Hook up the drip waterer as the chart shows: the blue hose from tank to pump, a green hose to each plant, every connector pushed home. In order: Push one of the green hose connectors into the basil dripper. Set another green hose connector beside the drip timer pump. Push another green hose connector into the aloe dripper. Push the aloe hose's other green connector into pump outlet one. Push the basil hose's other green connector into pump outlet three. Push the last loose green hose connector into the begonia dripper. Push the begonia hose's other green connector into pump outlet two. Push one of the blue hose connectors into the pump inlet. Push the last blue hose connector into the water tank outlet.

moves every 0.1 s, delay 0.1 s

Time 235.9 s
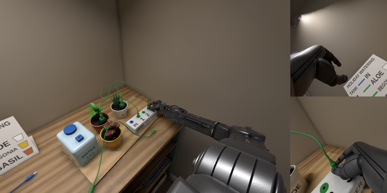C537 R508635404412541523526501597000t514531604i513550605m505537557r495531552l480535543e583596315 L378592274442553562523583450014t513479605i513442605m506463562r492467555l482466549e440628181 E454537

Ri505476488r499500498
Rt501523489i504477489m500500498r499501499l501500500
Rt502526487i505475487m500500498r499501499
R496506500i505474487r499501499
R497507499t502527487m500501498
R497508499r499501499
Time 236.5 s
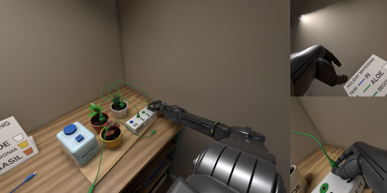C537 R508635404411540523525500597000t514530604i513550605m506537554r493532550l482536542e583596315 L378592274442553562523583450014t513479605i513442605m506463562r492467555l482466549e440628181 E454537

R497509499
hold
hold
hold
R497509499503501502500
R497511499506501501500
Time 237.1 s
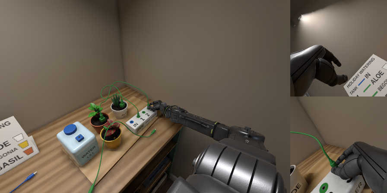C537 R508635404411540523525500597001t515531604i514550605m506538553r493532549l483536542e583596315 L378592274442553562523584450014t513479605i513442605m506463562r492467555l482466549e440628182 E454537

R497512499507501501500
R497513499505501501500
R498512499503501501500
hold
R498512500
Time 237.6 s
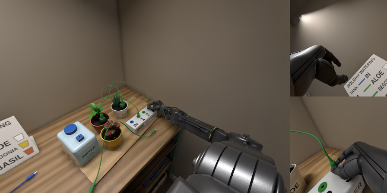C537 R508635404412540526525491597000t516531604i514550605m506538553r493532549l483536542e581601312 L379592274442553562523584450014t513479605i513442605m506463562r492467555l482466549e440628182 E454537

hold
hold
R498509500497501503500t500524488i504476488
R499505500494501503500t500522490i504478490
R500502499493501504500t499521491i503479491
R500500499492501503500t500516494i503484494
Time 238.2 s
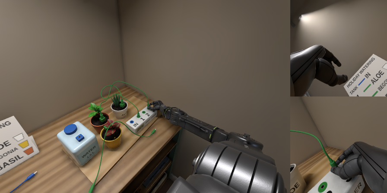C537 R508635404412541526525493597001t516531604i513550605m506538553r493532549l483536542e582600313 L379592274442553562523584450014t513479605i513442605m506463562r492467555l482466549e440628182 E454537

R500500498t500505498i501494498l500500501
R500500498t501500500i499500500l500500499
Rt501499500i499501500
Rt501499500i500502500
Rt501499500i500502500
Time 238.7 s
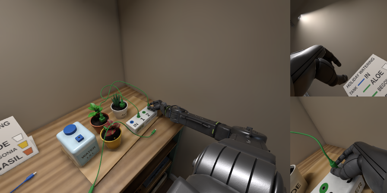C537 R508635403412541523525500597004t515528604i514552605m506538553r493533549l483536542e584595313 L379592274442553561523583450014t513479605i513442605m506463562r492467555l482466549e440628180 E454537

Rt501497499i500504499
Rt501497499
Ri500501500
Rt500499500l500499500
hold
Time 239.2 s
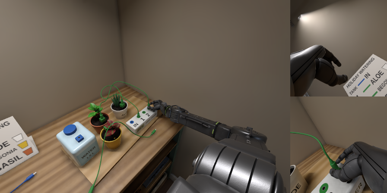C537 R508635403412541523525500597009t516525604i514556605m506538553r493533549l483536542e584596313 L379592274442553561523583450014t513479605i513442605m506463562r492467555l482466549e440628180 E454537

R499498497498501496500
R499496497497501491500
R499493498496502487500
R498491498495502485500m500500501l499500500
R498490499495502484500t499498500m500499503r500500502l500499502
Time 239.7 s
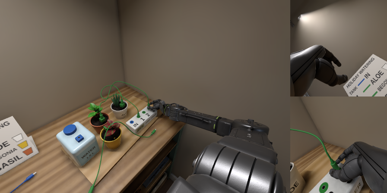C537 R508634403416550522526500597009t516525604i514555605m506538553r493533549l483535542e585590316 L379592274442553561523583450014t513479605i513442605m506463562r492467555l482466549e440628180 E454537

R499491500495501484500t497498500i499501500m500500505
R501494499497501488500t497498501m500500505r499501504l500499503
R502496499498500493500m500500503r499500503l501498503
Rm500500502l500499505
Rt499500500m500500502r500500502l500500503
